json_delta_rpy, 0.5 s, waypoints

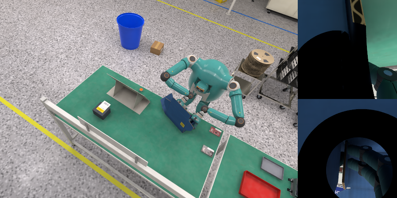R 471 -104 29, 74 -30 -61, 30 95 -11, 0, tips 0 -9 145, 12 7 146, -12 5 146. L 522 137 31, 74 -7 -67, 21 97 13, 5, tips 0 5 144, 12 -18 146, -12 -17 145. Base. Camera 1404 208 1464, -50 -31 -81, -64 76 10

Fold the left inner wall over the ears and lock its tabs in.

{"right": {"position": {"x": 2.1, "y": -1.5, "z": -3.9}, "rotation": {"roll": -0.8, "pitch": -0.9, "yaw": -0.4}, "thumb": {"thumb_x": 0.0, "thumb_y": 16.0, "thumb_z": -8.1}, "index": {"index_x": 0.0, "index_y": -11.0, "index_z": -5.0}, "middle": {"middle_x": 0.0, "middle_y": -11.7, "middle_z": -5.4}}, "left": {"position": {"x": -2.3, "y": -0.6, "z": -19.2}, "rotation": {"roll": -0.4, "pitch": -3.6, "yaw": -0.2}, "grip": 0.00, "thumb": {"thumb_x": 0.0, "thumb_y": -8.7, "thumb_z": -4.5}, "index": {"index_x": 0.0, "index_y": 4.4, "index_z": -1.8}, "middle": {"middle_x": 0.0, "middle_y": 3.3, "middle_z": -1.3}}, "base": {"forward": -0.1, "left": 0.0, "turn_left": 0.0}}
